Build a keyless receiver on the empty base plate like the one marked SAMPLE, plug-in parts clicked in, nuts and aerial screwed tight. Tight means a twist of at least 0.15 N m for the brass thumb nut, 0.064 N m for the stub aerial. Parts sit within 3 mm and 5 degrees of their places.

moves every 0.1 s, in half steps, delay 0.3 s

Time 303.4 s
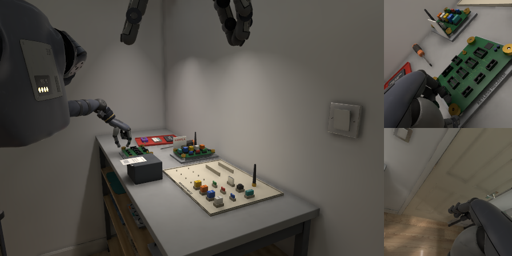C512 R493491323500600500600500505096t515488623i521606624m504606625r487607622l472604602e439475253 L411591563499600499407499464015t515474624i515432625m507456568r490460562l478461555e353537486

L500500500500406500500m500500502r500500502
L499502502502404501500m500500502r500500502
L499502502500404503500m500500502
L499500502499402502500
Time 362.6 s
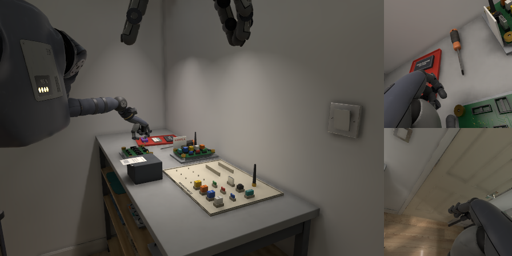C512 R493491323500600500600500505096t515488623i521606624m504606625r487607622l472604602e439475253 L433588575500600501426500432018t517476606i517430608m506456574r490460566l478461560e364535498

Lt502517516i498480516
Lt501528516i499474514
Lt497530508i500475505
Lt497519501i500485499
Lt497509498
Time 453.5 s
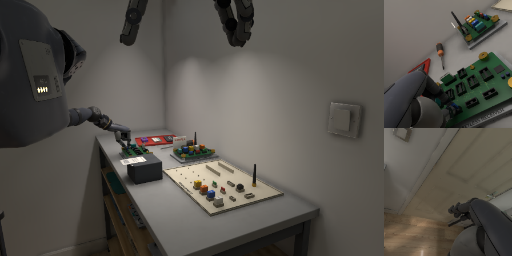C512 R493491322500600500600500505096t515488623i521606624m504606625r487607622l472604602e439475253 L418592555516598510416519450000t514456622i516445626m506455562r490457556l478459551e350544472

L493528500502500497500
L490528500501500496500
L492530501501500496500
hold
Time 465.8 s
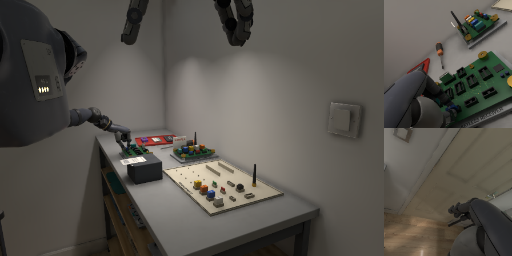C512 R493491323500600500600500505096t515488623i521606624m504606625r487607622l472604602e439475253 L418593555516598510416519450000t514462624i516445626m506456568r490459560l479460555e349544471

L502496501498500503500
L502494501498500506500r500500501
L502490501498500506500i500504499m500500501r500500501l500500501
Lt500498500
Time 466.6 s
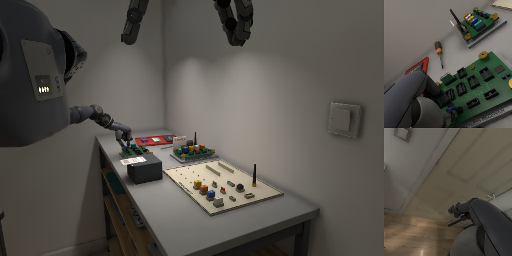C512 R493491323500600500600500505096t515488623i521606624m504606625r487607622l472604602e439475253 L418591555513599508415515449000t514464624i516447626m506456571r490459563l479461557e349542474

L506500502496500509500t501494498i501504498m500500499r500500499l500500499
L505502504496500509500m500500498r500500498
L502504501496500505500l500499498
L500504500498500503500m500500498
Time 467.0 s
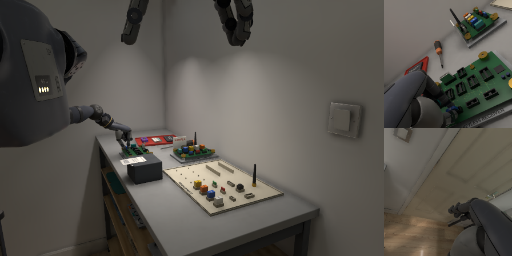C512 R493491323500600500600500505096t515488623i521606624m504606625r487607622l472604602e439475253 L418591555510599506415512449000t515463624i516447626m506456571r490459564l479461558e349541476

Lr500499499
hold
hold
hold
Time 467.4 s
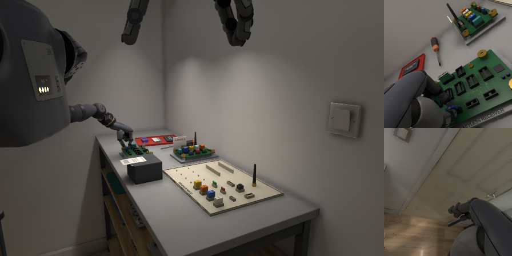C512 R493491323500600500600500505096t515488623i521606624m504606625r487607622l472604602e439475253 L418592555506600504414508449000t515462624i517446626m506456569r490459562l478460556e349540477

L498500499
hold
L498502499
hold
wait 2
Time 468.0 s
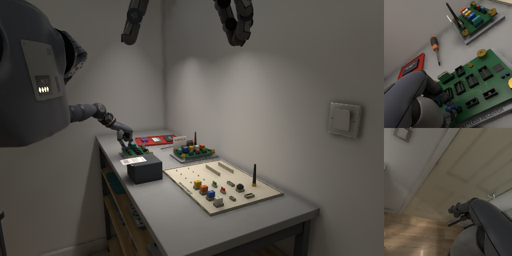C512 R493491323500600500600500505096t515488623i521606624m504606625r487607622l472604602e439475253 L418592555506600504414508449000t515462624i517446626m506456569r490459561l478460555e349540477

Lt500498500i500503500
Lt500501500i500499500
Lt500502500i500499500
Lt500503500i500498499
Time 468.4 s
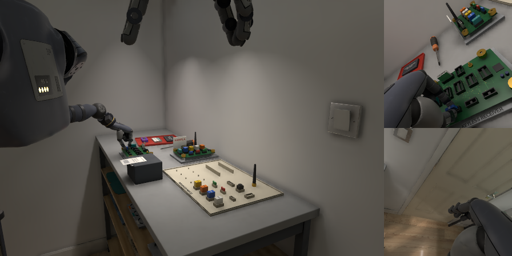C512 R493491323500600500600500505096t515488623i521606624m504606625r487607622l472604602e439475253 L418592555506600504414508449000t515462624i517446626m506456569r490459561l478460555e349540477

Lt500503500i499494500
Li499494500
L500500500i499493499
Li499493499m500500501r500500501l500500501
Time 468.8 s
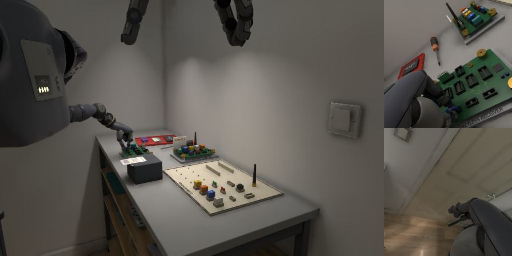C512 R493491323500600500600500505096t515488623i521606624m504606625r487607622l472604602e439475253 L418592555507600504414508449000t514465624i517447626m506456569r490459561l478460555e349540477

Lt501500500m500500503r500500502l500501502
Li500497500m500500502r500501503l501501503
Lm500500502r500501503
Lm500500502
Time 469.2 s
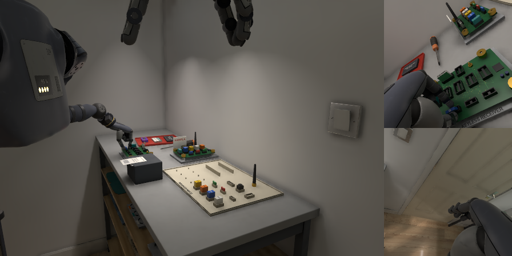C512 R493491323500600500600500505096t515488623i521606624m504606625r487607622l472604602e439475253 L418592555506600504414508449003t514467624i516441625m506456569r490459562l478460556e349540477

Lr500500502l500500501
Lm500500502
hold
hold
L500494500
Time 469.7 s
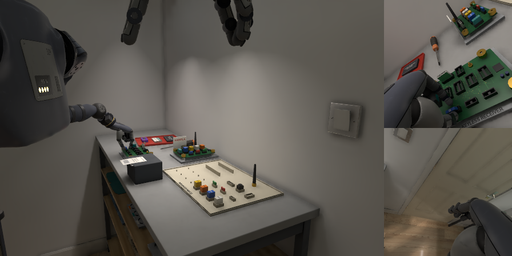C512 R493491323500600500600500505096t515488623i521606624m504606625r487607622l472604602e439475253 L418592555506600504414508449004t515467624i516439626m506456573r490459566l479461559e349540477

L500490500
L499490502
L499492502
L500494500
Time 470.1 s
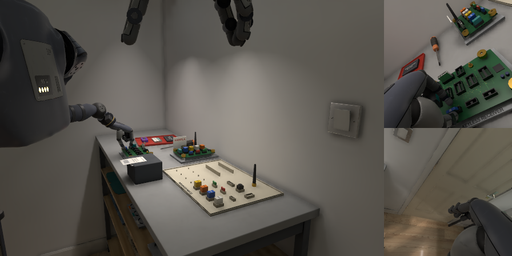C512 R493491323500600500600500505096t515488623i521606624m504606625r487607622l472604602e439475253 L418591555506600504414508449004t515467624i516439626m506456574r490459566l479461559e349540477

hold
L500500500
Lt500497500i500505500
Lt500496500
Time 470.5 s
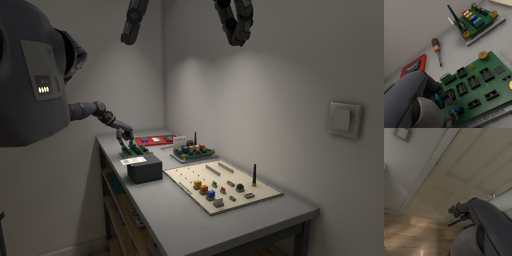C512 R493491323500600500600500505096t515488623i521606624m504606625r487607622l472604602e439475253 L418590555506600504414508449004t515467624i516439626m506456574r490459566l479461559e349539477

Lt500496500i501506500
Lt500496500i501506500
Lt500496500i501506499
Lt500499500i500503499
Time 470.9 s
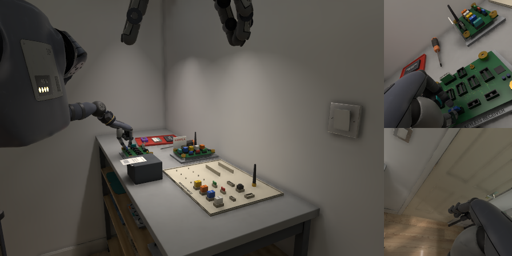C512 R493491323500600500600500505096t515488623i521606624m504606625r487607622l472604602e439475253 L418590555506600504414508449000t515463624i516444626m506456574r490459566l479461559e349539477

Lt501495498i501506497m500500498r500500498l500500499
Lm500500497r500500497l500500497
Lt500493498i501507498m500500497
Lt500493498m500500497r500500497
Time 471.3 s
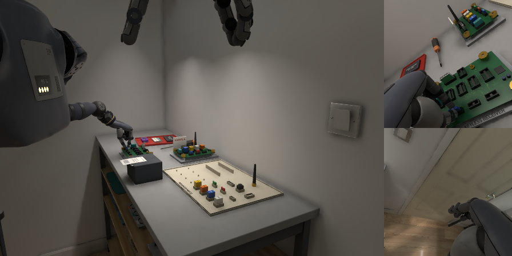C512 R493491323500600500600500505096t515488623i521606624m504606625r487607622l472604602e439475253 L418590555506600504414508449000t515463625i516446626m506456574r490459566l479461559e349539477

Lm500500497r500500497l501499498
Lt501494498m500500497l501499498
Lm500500497r499499498l500499498
hold
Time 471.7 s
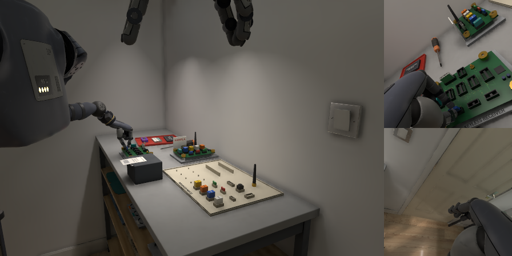C512 R493491323500600500600500505096t515488623i521606624m504606625r487607622l472604602e439475253 L418590555506600504414508449000t515462624i516446626m507456569r491459562l479460556e349539477

Lt500497499i500503499m500499500
Lt499500500i500499500m500500502r501501501l501500501
Lt500501500i500498500
Lt500503500i500497500
Lt500504500i499496500
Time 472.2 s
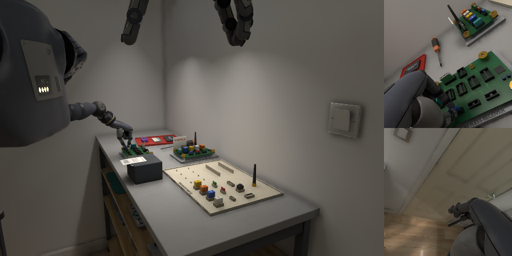C512 R493491323500600500600500505096t515488623i521606624m504606625r487607622l472604602e439475253 L418590555506600504414508449000t515463624i516446626m507456567r490459560l478459554e349539477

Lt500504500i499495500m500500502r500500502l500501501
Lt500501500m500501503r499500502l500500502
Lm500501503l500500502
Lm500500502r499500502l500500502
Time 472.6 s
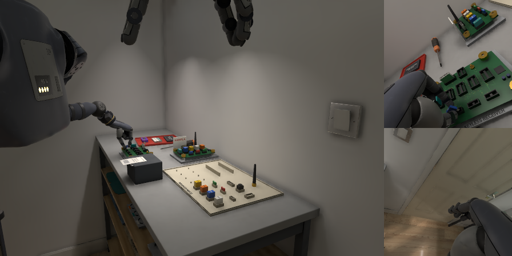C512 R493491323500600500600500505096t515488623i521606624m504606625r487607622l472604602e439475253 L418590555506600504414508449001t515465624i516443626m507456569r491460561l479459555e349539477

Lm500500502r500500502
Lm500500502r500500502l500500501
L500498500t500499500i500502500r500500502l500501502
L500496500t500495500i501507500
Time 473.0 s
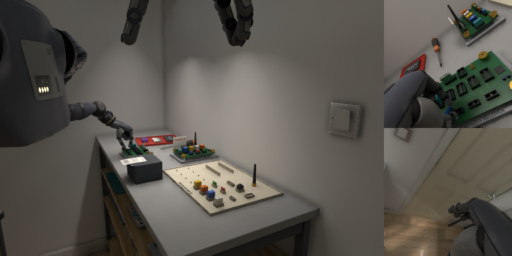C512 R493491323500600500600500505096t515488623i521606624m504606625r487607622l472604602e439475253 L418590555506600504414508449003t515466624i515440626m507457573r490460564l479460558e349539477

hold
Lt500495500i501508499
Lt500496500
Lt500496500
Lt500499499i500502499
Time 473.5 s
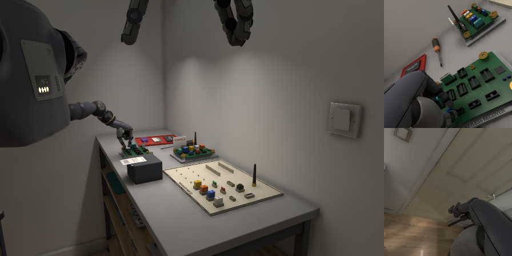C512 R493491323500600500600500505096t515488623i521606624m504606625r487607622l472604602e439475253 L418589555506600504414508449000t515462624i516445626m507457574r490460566l478461560e349539478

Lt501494498i501508498m500500499r500500499l501500499
Lt501495498i501506498m500500497r500500497l501500497
Lr500500498l501500498
L500492503496500505500t501497499i501503499r500500498
L500478510493500512500t500498500i500501500m500500501r500500501l500500501
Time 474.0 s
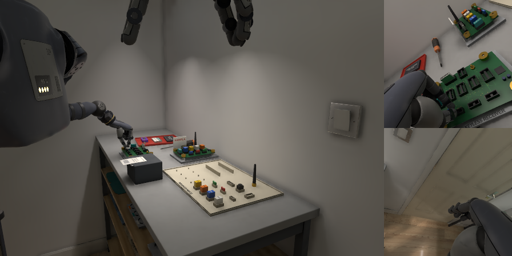C512 R493491323500600500600500505096t515488623i521606624m504606625r487607622l472604602e439475253 L418589555506600504414508449000t515460624i517449625m507457573r490460565l479461559e349539478

L494472515493500512500t500507500i499491500m500500503r500500502l500500502e504482528
L487472518t500515500i498482500e508496513
L489480512e506504502
Li499489500e503504500
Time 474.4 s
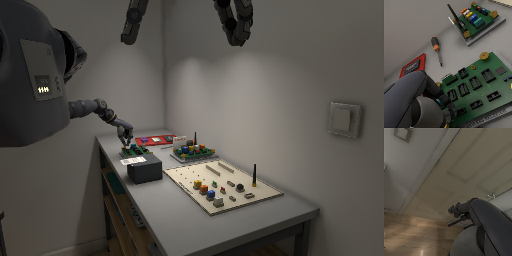C512 R493491323500600500600500505096t515488623i521606624m504606625r487607622l472604602e439475253 L418587556502600502414503449000t515460624i517448626m507457571r490460564l479461558e349537481

L497498500
hold
hold
hold
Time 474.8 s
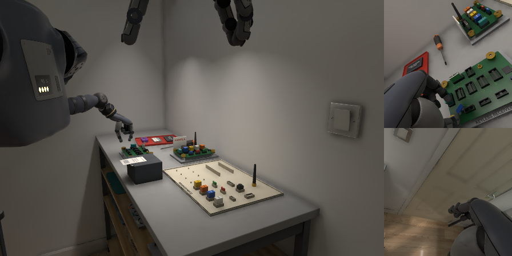C512 R493491323500600500600500505096t515488623i521606624m504606625r487607622l472604602e439475253 L416583558500600500414500449015t515474624i515432626m507457574r490460566l479461559e350537482

L500502500501502498500
L503510500506508489500
L507520500510516480500
L509524502511518476500
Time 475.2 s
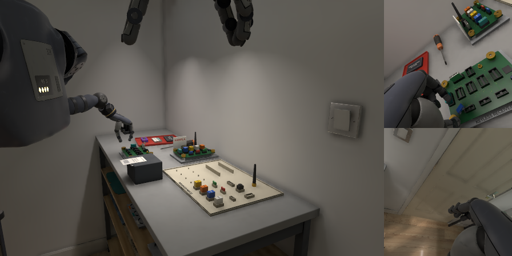C512 R493491323500600500600500505096t515488623i521606624m504606625r487607622l472604602e439475253 L416583558500600500414500449017t515475624i515431626m507457574r490460566l479461559e350537482

L508526503511516476500
L505526504506510485500
L502524501
hold
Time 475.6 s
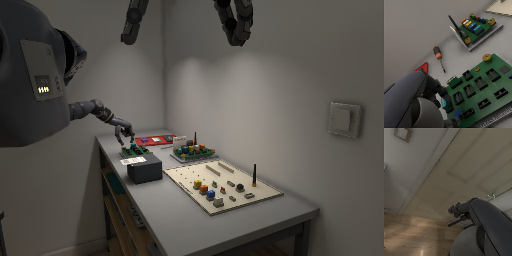C512 R493491323500600500600500505096t515488623i521606624m504606625r487607622l472604602e439475253 L418588559517598507410519461017t515475624i515431626m507457574r490460566l479461559e353544478

L500504500
hold
hold
L500504500
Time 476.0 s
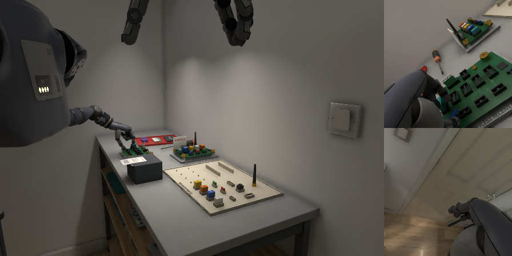C512 R493491323500600500600500505096t515488623i521606624m504606625r487607622l472604602e439475253 L418591559519598508410521462017t515475624i515431626m507457574r490460566l479461559e354545477

L500510500
L502508501
L504502505
L504500505
L504500505
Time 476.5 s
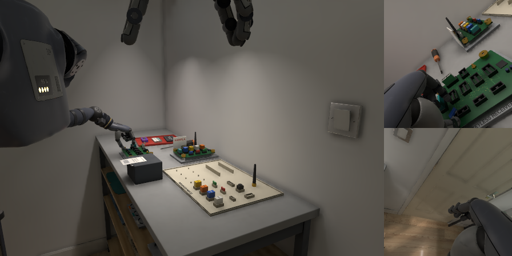C512 R493491323500600500600500505096t515488623i521606624m504606625r487607622l472604602e439475253 L418593559519598508410521462017t515475624i515431626m507457574r490460566l479461559e355546477

hold
L503500502
L503500502
L502500504
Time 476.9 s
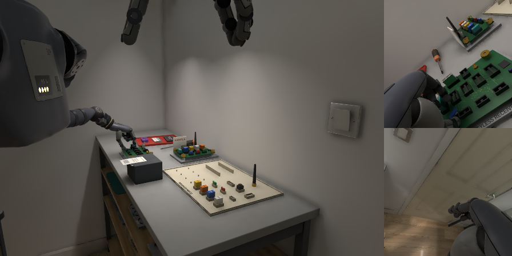C512 R493491323500600500600500505096t515488623i521606624m504606625r487607622l472604602e439475253 L419592560519598508410521462017t515475624i515431626m507457574r490460566l479461559e356546478

hold
hold
hold
L500496497
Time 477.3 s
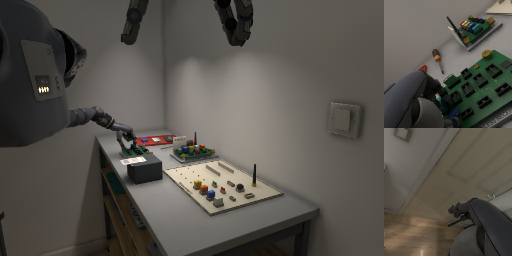C512 R493491323500600500600500505096t515488623i521606624m504606625r487607622l472604602e439475253 L420593561519598508410521462017t515475624i515431626m507457574r490460566l479461559e356546479

L498492496
L497480498
L501466496t500495500i500505500
L518456483t500494500i500506500
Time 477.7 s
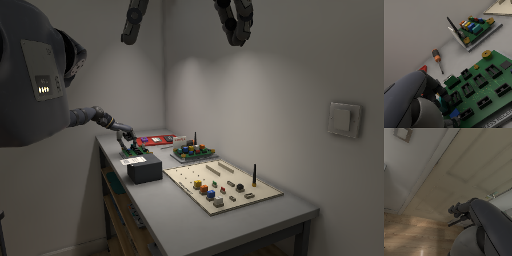C512 R493491323500600500600500505096t515488623i521606624m504606625r487607622l472604602e439475253 L420592561519598508410521462017t515475624i515431626m507457574r490460566l479461559e356546479

L534456465500498503500i500506500
L551464446499496504500t500499500
L566472429t500495498i501506498m500500499r500500499l500500499
L571480423498498503500t500499500i500503500m499500500r500500501l500500501
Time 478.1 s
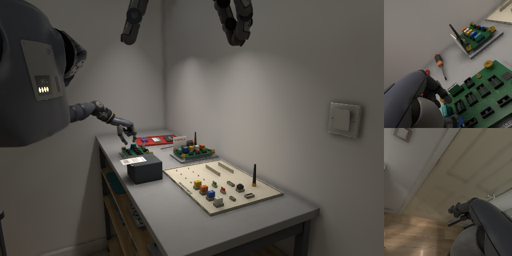C512 R493491323500600500600500505096t515488623i521606624m504606625r487607622l472604602e439475253 L423583557518598508410520462009t515470624i515436626m507457574r490460566l479461559e353543478

L571486423498496503500t500496499i501506499m500500499r500500499l500500499
L572488424498496503500t500493499i501508498m500500497r500500497l500500497
L574490423498496503500t500500501i500497500m500500501r500500501l501500500
L574494423498496503500t500503501i499494501r500500502l500500501
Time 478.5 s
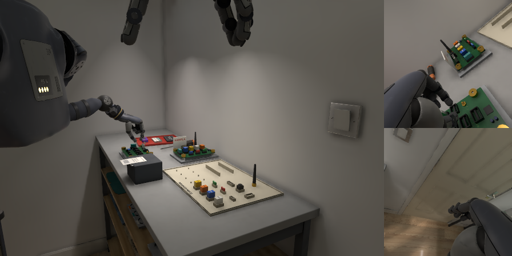C512 R493491323500600500600500505096t515488623i521606624m504606625r487607622l472604602e439475253 L436579543516598508410517460004t515468624i516440625m506457574r490460566l479461559e352544475

L574496423498498503500r500500502
L574496423498498503500l500500501
L574496423498496503500e559540495
L574498423498496503500e566542495
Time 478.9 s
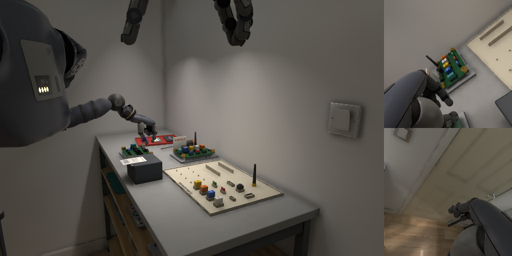C512 R493491323500600500600500505096t515488623i521606624m504606625r487607622l472604602e439475253 L455577524512599506411514457005t515468624i516439625m506457574r490460566l479461559e359551474

L574500423496496505500e571538496
L572500424
L572502424498498503500
L572504422498496503500
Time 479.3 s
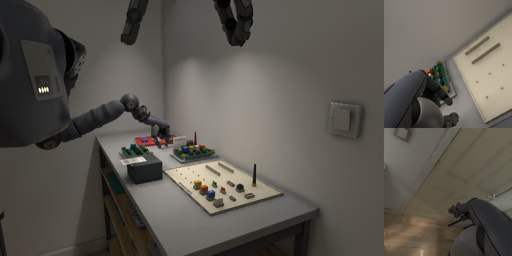C512 R493491323500600500600500505096t515488623i521606624m504606625r487607622l472604602e439475253 L469577509510599505412511454005t515468624i516439625m506457575r490460566l479461560e369558473

L572504422499496504500
L574506423499498504500
L574508423496498505500
L571510423
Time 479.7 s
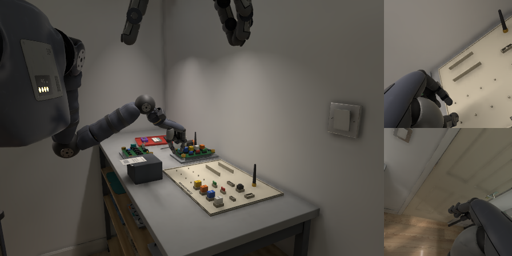C512 R493491323500600500600500505096t515488623i521606624m504606625r487607622l472604602e439475253 L485577492507600504413508451005t515468624i516439625m506457575r490460566l479461560e386565471

L571512423498496503500
L572516422498496503500e577502471
L572518424498498503500e573494490
L570526428498496503500e567488501
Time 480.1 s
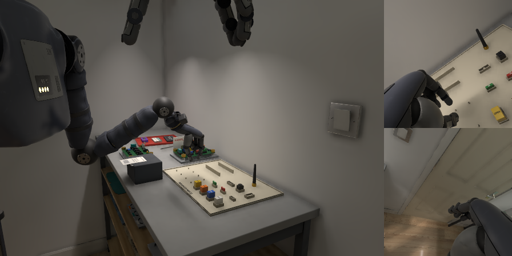C512 R493491323500600500600500505096t515488623i521606624m504606625r487607622l472604602e439475253 L503580473503600502414504449005t515468624i516439625m506457575r490460566l479461560e409570462

L565532431496496502500e561488489
L547536451e542492491
L527536468499500502500e522494504
L511522486e508496509
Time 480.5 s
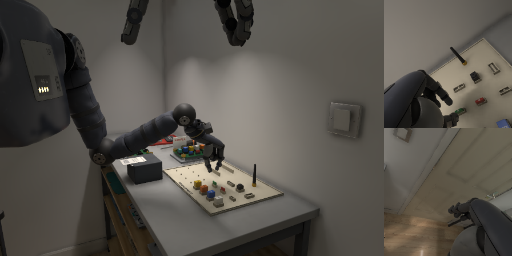C512 R493491323500600500600500505096t515488623i521606624m504606625r487607622l472604602e439475253 L519585457500600501415501447005t515468624i516439625m506457575r490460566l479461560e425568460

hold
hold
L499500502
L502504501
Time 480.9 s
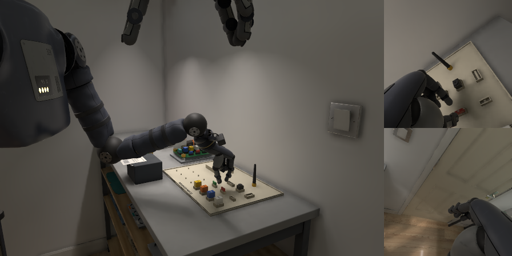C512 R493491323500600500600500505096t515488623i521606624m504606625r487607622l472604602e439475253 L523590452499600501416500446005t515468624i516439625m506457575r490460566l479461560e428567460

L500520503498500499500
L500534503
L500532503
L500520500
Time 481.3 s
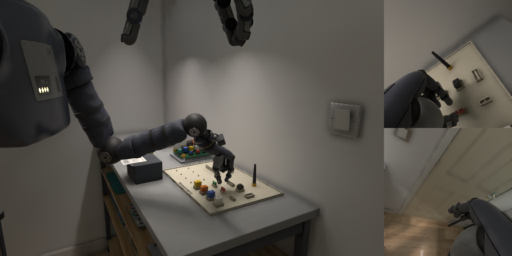C512 R493491323500600500600500505096t515488623i521606624m504606625r487607622l472604602e439475253 L523592452500600500415500447005t515468624i516439625m506457575r490460566l479461560e427567460

L500510500
L500504500
hold
Lt500496500i500503500
